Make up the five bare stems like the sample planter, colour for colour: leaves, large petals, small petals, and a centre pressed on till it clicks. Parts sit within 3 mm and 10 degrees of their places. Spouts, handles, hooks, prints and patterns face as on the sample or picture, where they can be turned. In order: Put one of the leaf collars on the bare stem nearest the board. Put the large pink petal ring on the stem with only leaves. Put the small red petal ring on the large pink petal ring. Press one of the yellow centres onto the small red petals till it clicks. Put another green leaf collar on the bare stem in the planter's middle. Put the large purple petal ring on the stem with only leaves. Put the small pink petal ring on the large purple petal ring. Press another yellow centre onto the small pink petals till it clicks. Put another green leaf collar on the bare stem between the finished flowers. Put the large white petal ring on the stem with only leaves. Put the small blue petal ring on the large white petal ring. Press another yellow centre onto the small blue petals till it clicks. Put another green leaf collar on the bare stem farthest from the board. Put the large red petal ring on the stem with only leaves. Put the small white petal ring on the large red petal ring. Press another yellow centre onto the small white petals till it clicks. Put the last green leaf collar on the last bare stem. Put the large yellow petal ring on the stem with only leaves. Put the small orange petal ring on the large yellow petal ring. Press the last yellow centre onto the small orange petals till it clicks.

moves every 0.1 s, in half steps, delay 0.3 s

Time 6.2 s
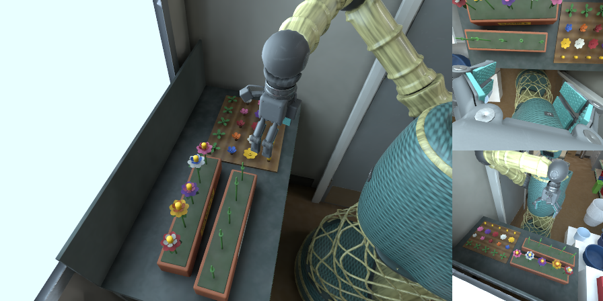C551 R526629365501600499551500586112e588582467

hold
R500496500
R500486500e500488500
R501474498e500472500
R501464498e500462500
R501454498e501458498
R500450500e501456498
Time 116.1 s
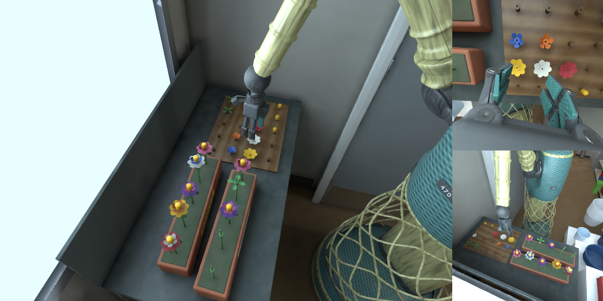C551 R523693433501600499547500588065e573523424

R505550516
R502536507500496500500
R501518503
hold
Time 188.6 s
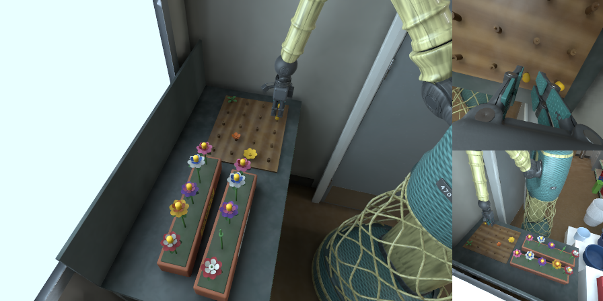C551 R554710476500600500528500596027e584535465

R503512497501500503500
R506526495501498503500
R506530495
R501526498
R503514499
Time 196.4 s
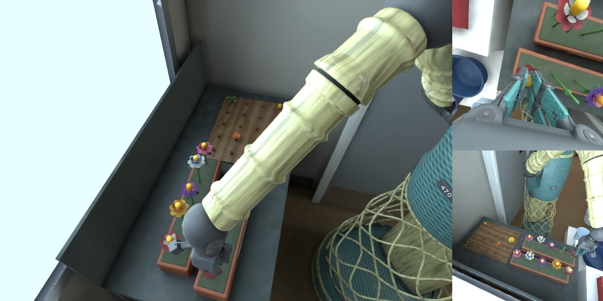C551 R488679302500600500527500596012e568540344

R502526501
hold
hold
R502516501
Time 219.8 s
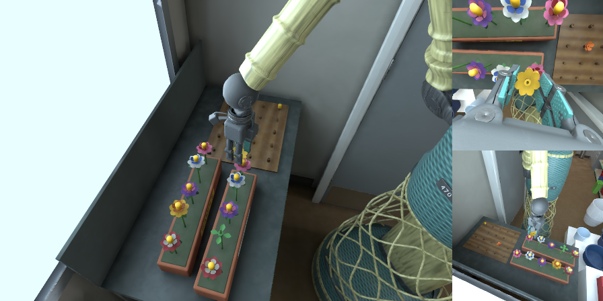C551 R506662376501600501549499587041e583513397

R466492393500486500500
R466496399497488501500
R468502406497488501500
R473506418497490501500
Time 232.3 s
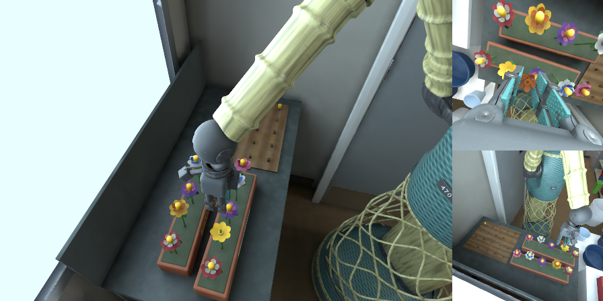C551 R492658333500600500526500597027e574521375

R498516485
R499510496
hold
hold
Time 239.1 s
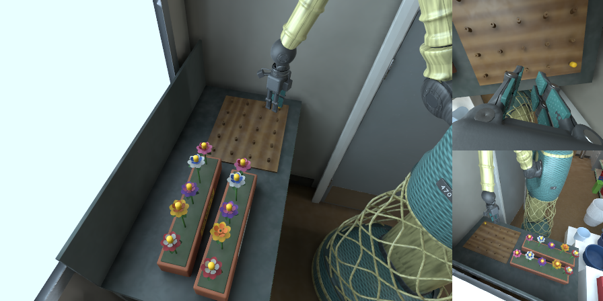C551 R547686461500600499565501576027e595518450

R527546575502506501500e501540557
R522544565502504501500e499538550
R517542552502504501500e492536539
R513540538e487534529
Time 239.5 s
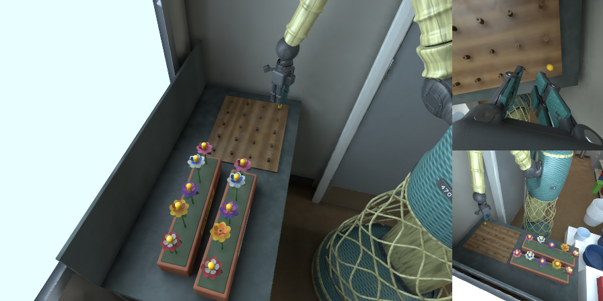C551 R555696481500600499569500572027e596526465

R508536521502502501500e481528519
R505528512e482522511
R503516505e488514505
R500504500e496504499
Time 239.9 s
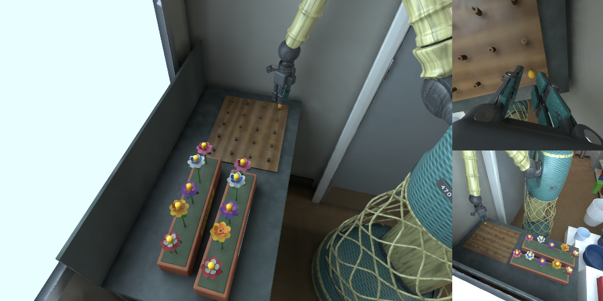C551 R559706493500600499571501570027e596534475

Re499500497
hold
hold
hold
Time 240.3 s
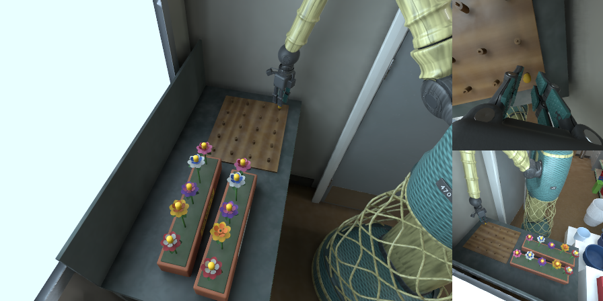C551 R560710495500600500572500570027e594537477

R503512497501500498500
R506526494
R506530495
R503524499
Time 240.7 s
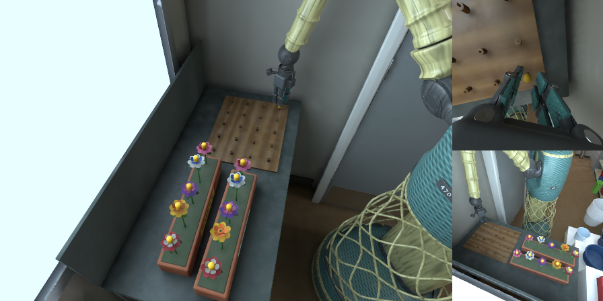C551 R560711495500600500572500570027e593538477

R503512499
hold
R501498498
R500498500500500500473
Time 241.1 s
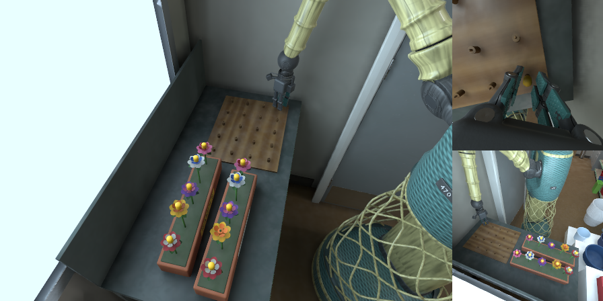C551 R560716494501600500572500570027e589542478

hold
hold
hold
hold
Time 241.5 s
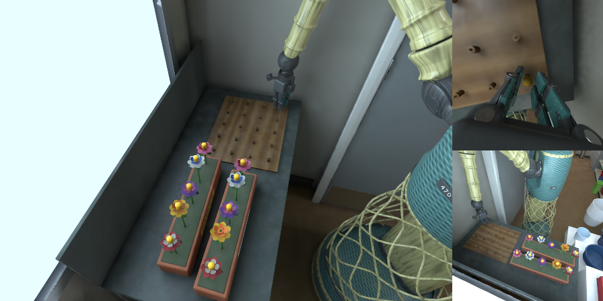C551 R560716494501600500572500570013e589542478

hold
R501490498
R500476494
R494462479
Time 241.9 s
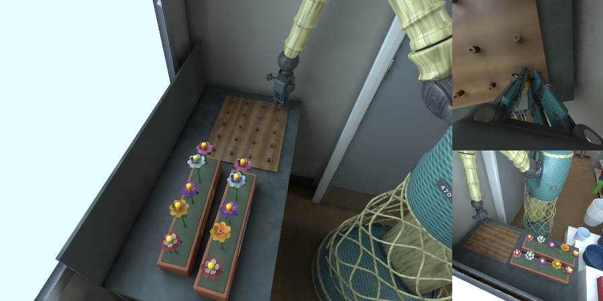C551 R560716494501600500572500570012e589542478

R487452462
R477444440
R470442422500498500500e499450437
R465442410e497452430
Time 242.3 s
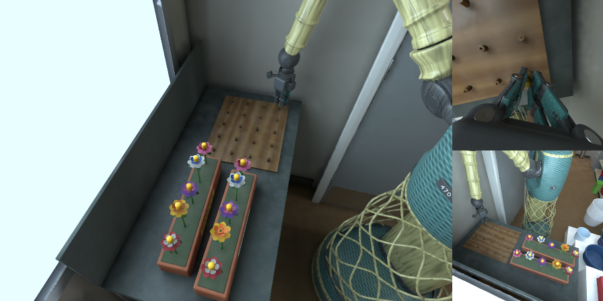C551 R559710491500600500572500570012e591538475

R464444407500498500500e497454428
R465448405500496500500
R465452405
R463454403498498499500
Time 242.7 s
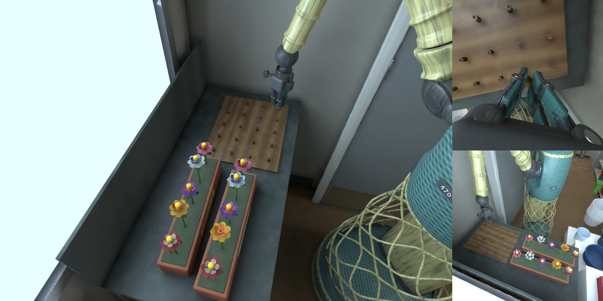C551 R553698474500600501571499570012e590527461

R461456402497496501500
R461456402
R463458403498496499500
R462460400
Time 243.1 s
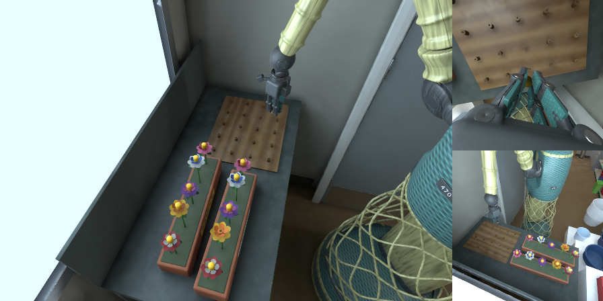C551 R543686450501600501569499572012e589517439

R460462400497496501500
R460464400e505486449
R461466402497498501500e503488451
R460466400498496499500e500490446
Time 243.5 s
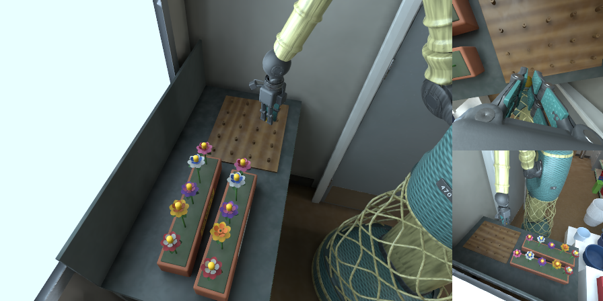C551 R535678429501600501567499574012e589512423

R459468397498496499500e500494446
R459470397499496502500e498496445
R460472400497496501500e496498446
R460472400e493502448
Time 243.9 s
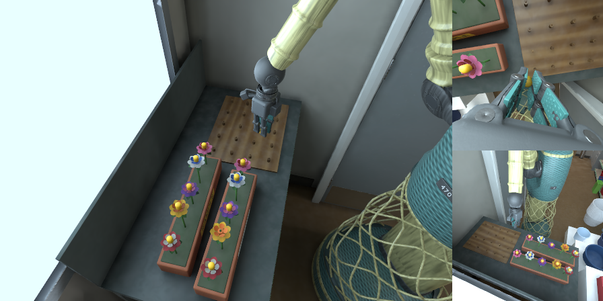C551 R527671410501600501565499576012e589510413

R459476397498498499500e493504448
R459476397499496502500e491506447
R459478395499496502500e489508446
R459480395498496499500e486512445
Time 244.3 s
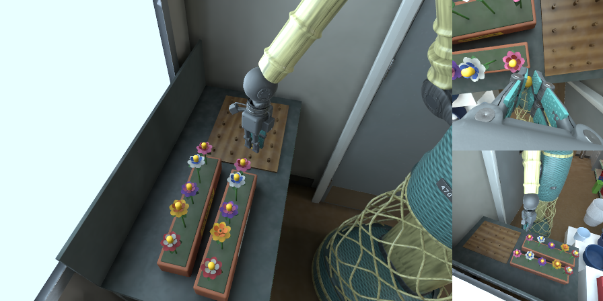C551 R519665387501600501564499577012e588509399

R457484396e486516443
R457486396497498501500e486520445
R459490395499498502500e484522445
R462492400499496502500e481522446
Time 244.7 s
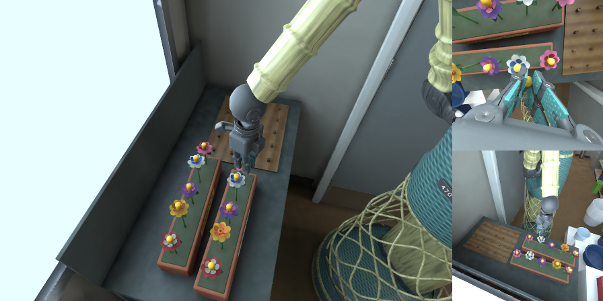C551 R510661365501600501561499579012e586511386

R465496405
R467500417
R471506430
R477508445498498499500
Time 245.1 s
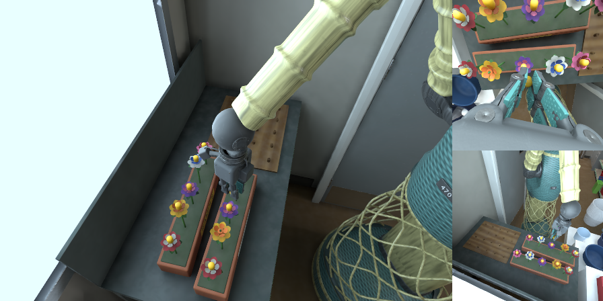C551 R501659342501600501560499580012e582516373

R483510455
R489514469
R493516481499500502500
R497510491
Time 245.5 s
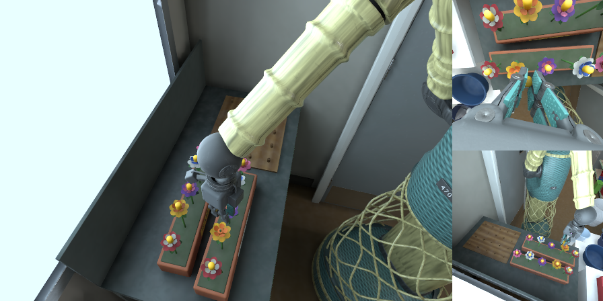C551 R494660327501600500559499581012e577523362

hold
hold
hold
R499502497
